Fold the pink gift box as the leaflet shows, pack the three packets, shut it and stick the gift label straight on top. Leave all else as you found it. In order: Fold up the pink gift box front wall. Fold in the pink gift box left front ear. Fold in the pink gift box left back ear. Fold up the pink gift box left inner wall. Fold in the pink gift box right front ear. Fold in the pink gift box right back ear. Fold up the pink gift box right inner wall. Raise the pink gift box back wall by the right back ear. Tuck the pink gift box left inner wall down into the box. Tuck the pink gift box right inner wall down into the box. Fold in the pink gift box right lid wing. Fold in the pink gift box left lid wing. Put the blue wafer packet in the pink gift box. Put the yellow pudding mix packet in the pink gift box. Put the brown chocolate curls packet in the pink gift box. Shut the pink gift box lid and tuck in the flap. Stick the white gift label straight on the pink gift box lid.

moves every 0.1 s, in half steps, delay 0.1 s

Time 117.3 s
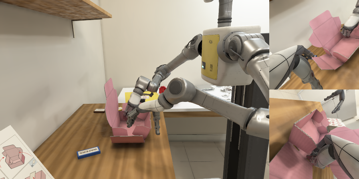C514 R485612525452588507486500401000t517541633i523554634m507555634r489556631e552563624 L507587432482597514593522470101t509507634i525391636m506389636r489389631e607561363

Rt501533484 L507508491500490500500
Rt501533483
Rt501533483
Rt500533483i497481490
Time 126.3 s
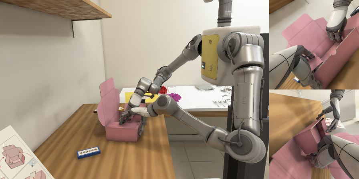C514 R485613525447585507486499401000t517541633i524554634m506554634r489554631e554567623 L491606474459591508581540456096t510502634i524393636m507389635r489394632e589591395

Rt493532485r500497499 L498508502494496499500t499503500i501498499r500496500
Rt493532485
Rt493532484 Lt499498501i501500500m500502500
Rt494532484 Lt500503500i500496499m500503500
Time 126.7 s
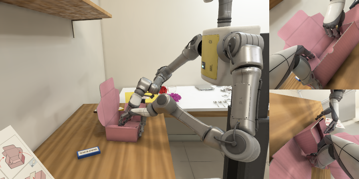C514 R485613525447585507486499401000t517541633i524554634m506554634r489554631e554567623 L490608474460592501582536456098t510504634i524394637m507388635r489391631e587592398

Rt494532484 Li500495498r499499500
Rt494532484 L502500498t499506498i500492497m500501500r499497500
Rt494532485r500496499 L501498492499508492500m499500500r499495500
Rt494532485 L499494484501520484500t500502499i500496498m500501500r500497500
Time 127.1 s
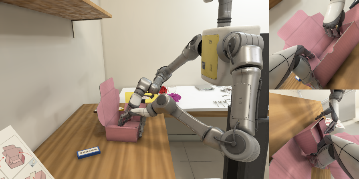C514 R485613525447585507486499401000t517541633i524554634m506554634r489554631e554567623 L490608474460592501582536456101t509507634i524392636m507388635r489389631e587592398

Rt494532485r500496498 L496492480500530480500t500504498i500494497m500498499r500495498
Rt494532484r500495498 L494490480498532480500t500501500i500496499m500501500r500501500
Rt494532484 L494490480496534482500t500503499i501493497m500498499r500498499
Rt494532484r500496498 L495492484495534484500t500502499
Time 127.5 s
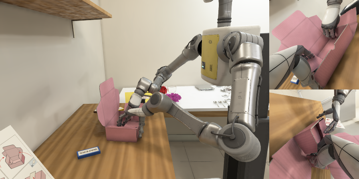C514 R484613525447585507486499401000t517541633i524554634m506554634r489553632e554567623 L490607471471596506576526441104t509511632i524390636m506385634r488384630e578580385

Rt494532484 L493494485495536486500
Rt494532484 L491494485495536488500i500496498
Rt494532484 L491492485493536491500
Rt494532484 L489494489493536493500r500502500
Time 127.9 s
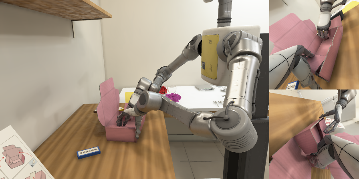C514 R484613525447585507486499401000t517541633i524554634m506554634r488553631e554567623 L489606468482598508560517422104t508513631i525389635m506383633r488383630e566562375

Rt494532485 L485494493494536497500t500498500i500498499
Rt494532485 L482496496494536501500t500494502i500502501m500502501r500502501
Rt494532484 L482496496494536503500t500488503i500506502m500504501r500501501e448434505
Rt494532484 L480496496494536505500t500480504i500511503m500506501r500503501e451438508
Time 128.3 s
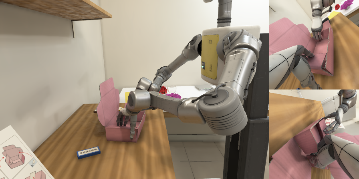C514 R484613525447585507486499401000t517541633i524554634m506554634r488553631e554567623 L486606466486599507537512408104t509511632i524389635m506384634r488385630e556546372

Rt494532484 L480496498492536505500t500473502i500516503m500508500
Rt494532485 L480498498492536505500t500469502i499520502m500513502r500505500
Rt494532485 L482498500493532511500t498513498i500496498m500501501
Rt494532485 L482500502494528519500t497519498i500493497m500502501r500506500
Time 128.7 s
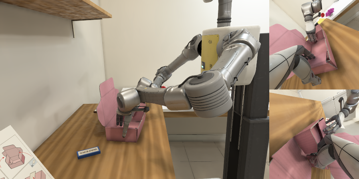C514 R485613525447585507486499401000t517541633i524554634m506554634r488553631e554567623 L481605465484598506511508401071t513484636i524400638m506394635r489389631e547535374

Rt494532485 L486504503494522525500t497521497i501491496
Rt494532485 L489506507495516531500t499508498i500495498m500500499r500502500
Rt494532484 L491504507497510530500t500500499i500499500m500503499r500503500
Rt494532484 L491504507497510528500t500499500i500505501m501500500r500506500
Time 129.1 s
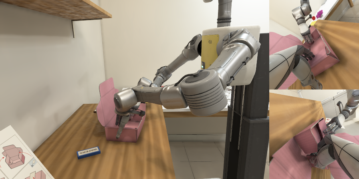C514 R484613525447585507486499401000t517541633i524554634m506554634r488553631e554567623 L477605466471596507495505400092t510502634i525393634m506395636r489394631e546536375

Rt494532485i496480489 L493506507496508524500t500487501i500514502m500503500r500507500
Rt494532485r501495498 L495506507498506522500t501475501i499521502m500507501r500506500
Rt494532485 L496508504500504520500t500483501i499515502m500506501
Rt494532485 L496506504500502520500t499494499i499510500m500505500r500504500
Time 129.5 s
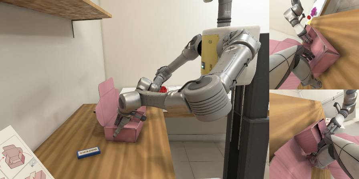C514 R485613525447585507486499401000t517541633i524554634m506554634r488553631e554567623 L475606467454588507487501401084t511496634i525397635m507397635r489400631e548540375

Rt494532485 L498508504502502518500t499502499i500507500m500505500r500506500
Rt494532485 L500510504502502520500t499502499i500507499m500505499r500509500
Rt494532485 L500510504502500518500t499499500i500507500m500506500r500509500
Rt494532485 L502508504501500516500t500497500i500506500m500505500r500507500
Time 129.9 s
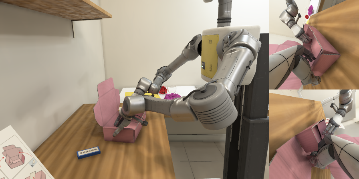C514 R485613525447585507486499401000t517541633i524554634m506554634r489554632e554567623 L473608468441580509484500401062t513485634i525409636m507405635r489408631e552546375

Rt494532485 L500508504501500514500t500496500i500506500m500504500r500505500
Rt494532485 L500508504501498514500t500495499i500506500m500504500r500504500
Rt494532485 L500510504503498514500t500495499i500506499m500504499r500505500
Rt494532485 L500508504503500514500t500496500i500505500m500505500r500505500
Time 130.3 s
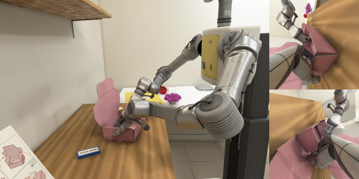C514 R485613525447585507486499401000t517541633i524554634m506554634r489554632e554567623 L473609469433573510484499401053t513482634i524415635m506411635r489415631e557553375

Rt494532485 L500508504501500514500t500496500i500505500m500504500r500505500
Rt494532485r500494497 L500508504501500514500t500496500i500505500m500504500
Rt494532485 L500506502501500510500t500496499i500505500m500504500r500504500
Rt494532485 Lt500496499i500505500m500504500
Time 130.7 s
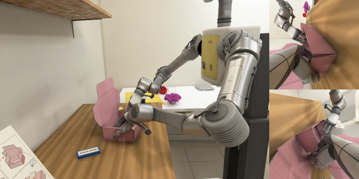C514 R485613525447585507486499401000t517541633i524554634m506554634r489554632e554567623 L473610470426566512484500401043t514477634i524420635m506416635r489421631e562560376

Rt494532485 Lt500495499i500505500m500503500r500503500
Rt494532485 Lt500493499i500506499m500503500r500503500
Rt494532485 Lt500492499i500506499m500503500
Rt494532485 Lt500490499i500507499m500503500r500502500
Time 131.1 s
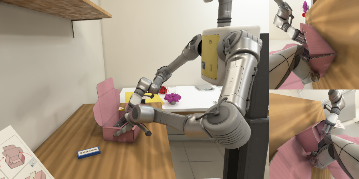C514 R485613525447585507486499401000t517541633i524554634m506554634r489553632e554567623 L473610470425565512484499401038t514476633i524423635m506420635r489425631e563561377

Rt494532485i496481489 Lt500489498i500508499m500503499r500502500
Rt494532485 L502502502t501487497i500509498m500503499
Rt494532485 Lt501486497i499510498m500503499r500502500
Rt494532485 Lt501485497i499510498m500503500
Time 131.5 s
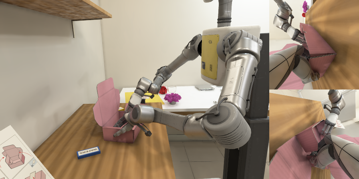C514 R485613524447585507486499401000t517541633i524554634m506554634r489553632e554567623 L473611470425565512484499401034t515474634i525424635m506424634r489427631e563561376

Rt494532485 Lt501484497i499510498
Rt494532485 Lt501483496m500502500r500501500
Rt494532485 Lt501481495i499511497m500503499r500502500
Rt494532485 Lt501480494i499512497m500503499r500503500
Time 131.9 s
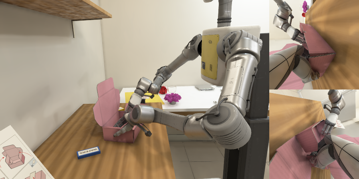C514 R485613524447585507486499401000t517541633i524554634m506554634r489553631e554567623 L473611470425565511484499401029t515472634i525427635m506427634r489429631e563561376

Rt494532485 Lt501480495i499513497m500503500
Rt494532485 Lt501480494i498513497m500502500
Rt494532485 Lt501479494i498514497m500502500
Rt494532485 Lt502477493i498515496m500503499r500501500
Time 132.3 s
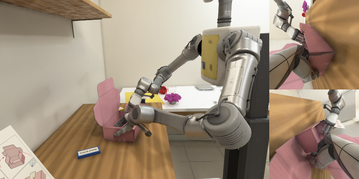C514 R485613525447585507486499401000t517541633i524554634m506554634r489553631e554567623 L473611470424565511484499401024t515469633i525428635m506431634r489432631e563561376

Rt494532485 L500500504502500500500t502476492i499516495r500502500
Rt494532485 L494500501508500497500t502474492i498517495m500503500
Rt494532485 L488500497512502497500t502474491i498518494m500503499r500502500
Rt495532485 L486500495514502497500t502475491i497519494m500504499
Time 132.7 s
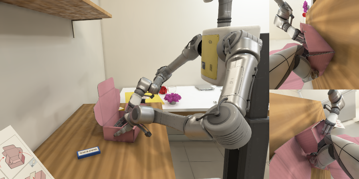C514 R485613525447585507486499401000t517541633i524554634m506554634r489552631e554567623 L472611470425565513484501401020t516467633i525429635m506433633r489433631e563561376

Rt495532485 L483500493514502497500t501475491i498520494m500506498r500502500
Rt495532485 L483502493514502497500t501475491i497521493m500507498
Rt495532485 L483500491514502497500t501474490i497521492m499508497r500504499
Rt495532485 Lt501472489i497522492m499509497r500505498
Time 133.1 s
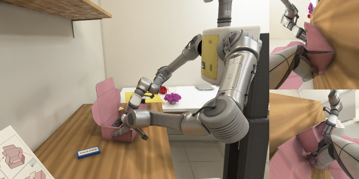C514 R485613525447585507486499401000t517541633i524554634m506554634r489552631e554567623 L469610469426564521482511402017t516464633i526431636m507432634r489434631e559555375

Rt495532485 L496502496502500500500t501472489m499510496r500506498
Rt495532485 L500504500488500501500t501471488i497522492m500510496
Rt495532485 L500504500480498504500t501470487m500510496
Rt495532485 L500504500486498501500t501469487i497523491
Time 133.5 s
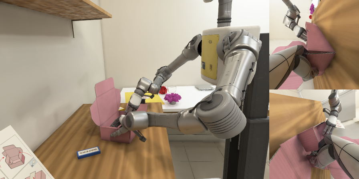C514 R485613525447585507486499401000t517541633i524554634m506554634r489553631e554567623 L468610468426564522481511403015t516463633i525432635m506433634r489435631e557552374

Rt495532485 Lt501468486m499510496
Rt495532485 Lt501468486
Rt495532485 Lt501468486r500504499
Rt495532485 L500506496502498500500t501468486
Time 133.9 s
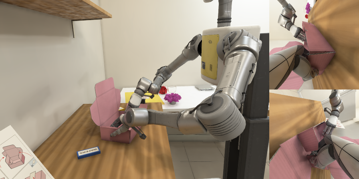C514 R484613525447585507486499401000t517541633i524554634m506554634r489553631e554567623 L468610469426565518481505402014t516463633i526433635m506434634r489436631e557554375

Rt495532485 L500504496510498497500t501468486
Rt495532485 L500504496518500496500t501468486r500505498
Rt495532485 L500502496522500494500t500468486
Rt495532485 L500502496524498494500t500468486
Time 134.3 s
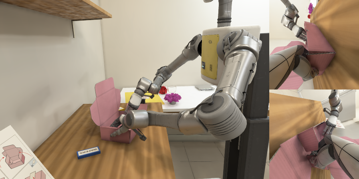C514 R484613525447585507486499401000t517541633i524554634m506554634r489553631e554567623 L468610468426564522481512403014t516463633i527434635m506434634r489435631e557552374

Rt495532485 L500502496524498494500t500468486m500510495
Rt495532485 L500500496522500494500t500468486r500508497
Rt495532485 L500500496514500497500t500469486m500511495
Rt495532485 L500502498504498498500t500469486i495519492
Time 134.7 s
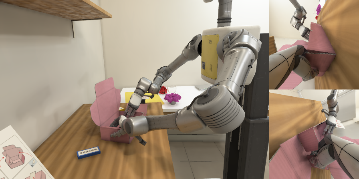C514 R484613525447585507486499401000t517541633i524554634m506554634r489553631e554567623 L468610468428562532481527406014t516464633i527435635m507433634r489432632e554546373

Rt495532485 L500502500494498501500t500469486
Rt495532485 L500502502486498501500t499469487
Rt495532485r500494497 L500502502482498502500t499470487
Rt495532485 L500502502484498503500t499470487
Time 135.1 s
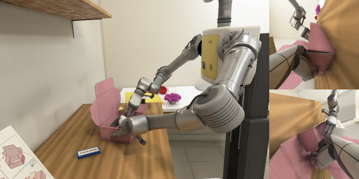C514 R484613525447585507486499401000t517541633i524554634m506554634r489553631e554567623 L468610468428563529481523404013t516463633i525435635m507433634r489433632e555548373

Rt495532485 L500502500490498501500t499470487
Rt495532485 L500502500494498501500t499469486
Rt495532485 L500504500488498501500t499470486
Rt495532485i496481490 L502506500482500504500t498469486
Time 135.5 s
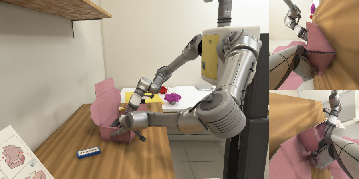C514 R484613525447585507486499401000t517541633i524554634m506554634r489553631e554567623 L468610468427564523481514403013t516463633i525435635m507434634r489435631e557552374

Rt495532485 L500506500486500503500t498470486
Rt495532485 L500506498494498501500t498469487i498520492r500505498
Rt495531485 Lt498469486
Rt495531485 Lt498469486
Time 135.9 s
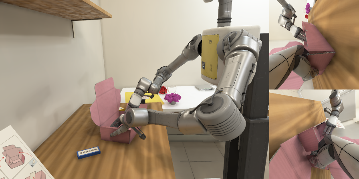C514 R485613525447585507486499401000t517541633i524554634m506554634r489553631e554567623 L468610468425564518481505402012t516463633i525435635m507435633r489437630e558554375

Rt495531485 Lt498478491i497514494m500506497r500503499
Rt495531485 L502508498492500501500t499493498i499504499m500502499r500501500
Rt495531485 L502508498490500501500t500499501i499500500m500497502r500498501
Rt495531485 L500506498498498500500t500494499i500503499m500498501r500499501
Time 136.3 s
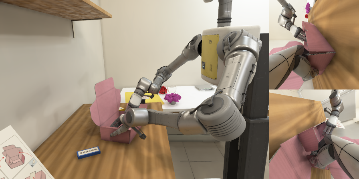C514 R485613525447585507486499401000t517541633i524554634m506554634r489553631e554567623 L468610469425564517481503402013t516464633i525435635m507435633r489437631e558554375

Rt495531485 L500506496506498497500t501484496i499509498m500501501r500501500
Rt495531485 L500504496512500497500t503472489i498516494m499507497r500504499
Rt495531485 L500502496514500497500t505463483i497522492m499510496r500506498
Rt495531485 L500502498514498497500t504464482i497521491
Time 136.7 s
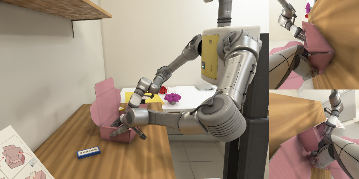C514 R484613525447585507486499401000t517541633i524554634m506554634r489553631e554567623 L468610468425564518481505402014t516464634i525434635m507434635r489436631e558554375

Rt495531485 L500500498512498497500t504465483m500510496r500508497
Rt495531485 L500498500508500497500t504465483i498519492
Rt495531485 L500500502502500498500t504466483
Rt495531485 L500502502490498501500t504466483
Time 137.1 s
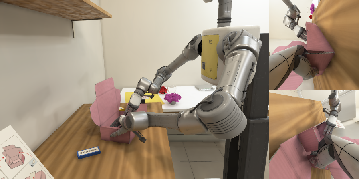C514 R484613525447585507486499401000t517541633i524554634m506554634r489553631e554567623 L468611468427564524481514403010t517461633i523436635m507434634r489434632e557551374

Rt495531485 L502502504482498504500t503466483e511534513
Rt495531485 L502502504486498501500t503466483
Rt495531485 Lt503466483
Rt495531485 Lt503466483
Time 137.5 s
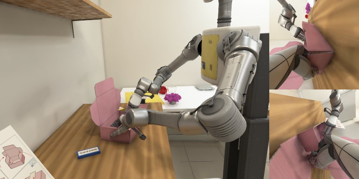C514 R484613525447585507486499401000t517541633i524554634m506554634r489553631e554567623 L468611468426564518481504402010t517461633i524436635m507435634r489436631e558555375

Rt495531485 Lt503466483r500506498
Rt495531485 L500502500504498500500t503466483
Rt495531485 L500502500512498497500t503466483
Rt495531485 L500502500520500496500t503466483
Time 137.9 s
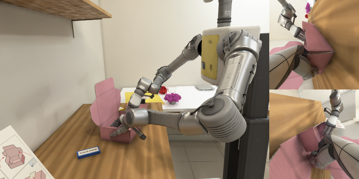C514 R484613525447585507486499401000t517541633i524554634m506554634r489553631e554567623 L468611468426564518481506402010t517461633i524436635m507435634r489436631e558555375

Rt495531485 L500500498524500496500t503466483m499509495r500507497
Rt495531485 L502500498524498494500t503466483i498517493r500508497
Rt495531485 L500498500524498494500t503466483m499510495
Rt495531485 L500498500524498494500t502466484
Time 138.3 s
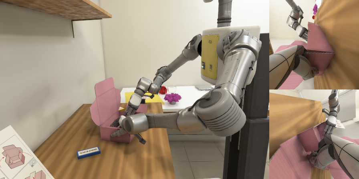C514 R484613525447585507486499401000t517541633i524554634m506554634r489552631e554567623 L468611468428563528481521404010t517461633i524437635m506434634r489433632e556549373

Rt495531485 L500498500t502466484
Rt495531485 Lt502466484i499515494r499512495
Rt495531485 L502498502496498500500t502466484
Rt495531485 L502498504486498503500t502466484
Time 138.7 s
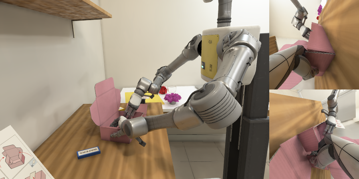C514 R484613525447585507486499401000t517541633i524554634m506554634r489552631e554567623 L468610468429562532481528406010t517461633i525437635m506434635r489431633e553544373

Rt495531485 L502500504482498504500t502466484
Rt495531485 L502500504484498503500t502466484m500511495r500510496
Rt495531485 Lt502466484
Rt495531485 L502500502496498500500t502466484
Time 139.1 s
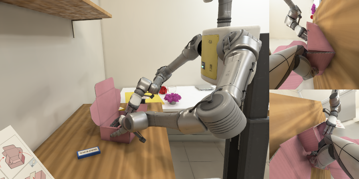C514 R484613525447585507486499401000t517541633i524554634m506554634r489552631e554567623 L468610468427564524481515403009t517461633i525437635m506435634r488434631e557551374

Rt495531485 L502502504488500503500t502467484r500508497
Rt495531485 L502504504482500504500t502467484
Rt495531485 L502504502486498503500t502467484m499510495
Rt495531485 Lt502467484r500506498
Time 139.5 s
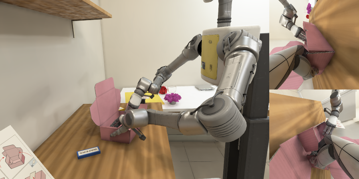C514 R484613525447585507486499401000t517541633i524554634m506554634r489552631e554567623 L467610468426565518481506402008t517461633i525437635m507436634r488436631e558554375

Rt495531485 Lt501467484
Rt495531485 Lt501467484
Rt495531485 L502506500t501470486i498513495m500508496
Rt495531485 L502516502499500506500t499476490i498509497m500506497r500504499
Rt495531485 L504528502497500512500t498481493i499506498m500505498
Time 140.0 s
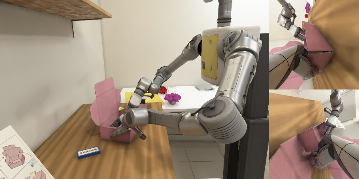C514 R484613525447585507486499401000t517541633i524554634m506554634r489553631e554567623 L467611468425564517481504402008t517461633i525437634m506436633r488436631e559556376

Rt495531485r500494496 L504538500495498514500t501482494i498508497m500501500r500501500
Rt495531485 L502546500495498512500t501485495i499507498
Rt495531485 L502538500t501486496i499506498m500500501
Rt495531485r499495497 Lt501488496
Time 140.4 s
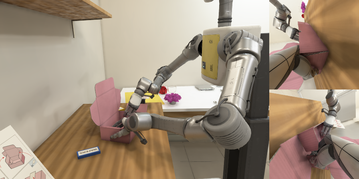C514 R485613525447585507486499401000t517541633i524554634m506554634r489553631e554566623 L468613468420557517480501402010t517461633i524436635m506435634r488436631e563562377

Rt495531485 Lt501489497i500506498
Rt495531485 Lt501489497
Rt495531485 Lt501490497i500506498
Rt495531485 L500522500499496506500t501490497m500501499
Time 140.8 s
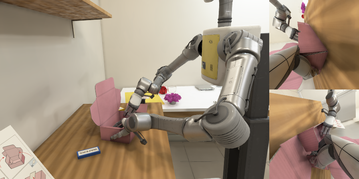C514 R485613525447585507486499401000t517541633i524554634m506554634r488553630e554567623 L468614468421558517480501402011t517462634i524435635m506434634r488435631e562561377

R500502500500500498500t495531485 L500518502499496506500t501487495i499508497m500502499
R498500500497500494500t495531485 L500508502498496500500t502477491i498513495m500505498r501503499
R498496500497500490500t495531485 L500496502497496494500t502481493i499511496m500504498r500503499
Rt495531485r501496498 L498484502497496492500t500495499i500503500m500501500r500501500
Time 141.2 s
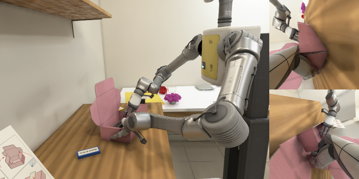C514 R484613525449586506486499401000t517541633i524554634m506554634r488552630e553566623 L468614468422560516480500402010t517461633i524435635m506435634r489435631e561560377

Rt495531485 L500476502499496490500t500497500i500501500m500500501e488486499
Rt495531485 L502480500505498491500t501483494i499509497m500504499r500503499e492486497
R504502500t495531485i496480489 L502490498514498495500t504470487i498517493m499508497r500505498e493484495
Rt495531485 L500494498520498496500t505464481i498520491m499510495r500506498e491480493
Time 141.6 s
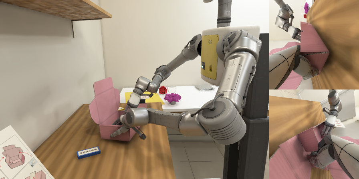C514 R484612525451587506486499401000t517541633i524554634m506554634r489552630e552564623 L468611468426565517481504402011t517462634i524436635m507434635r488434632e559557376

Rt495531485 L500496498520500496500t505463482i498517493m499510496
Rt495531485 L500496500514500497500t504465482i498513494r500508497
Rt495531485 L502496502504500500500t504465482i498511495
Rt495531485 L505500506490500503500t504465481
